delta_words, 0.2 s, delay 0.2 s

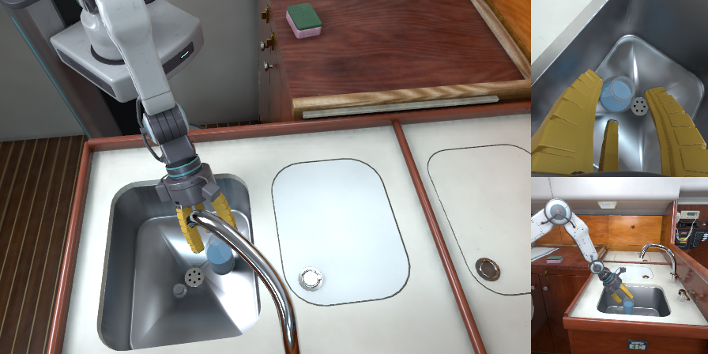R -99 686 284, 29 79 -54, -59 -30 -75, 59. Camera 1526, 1 85 53, 100 -1 0

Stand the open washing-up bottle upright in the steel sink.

R left 12 up 37 away 24 tipnear 1 open 8
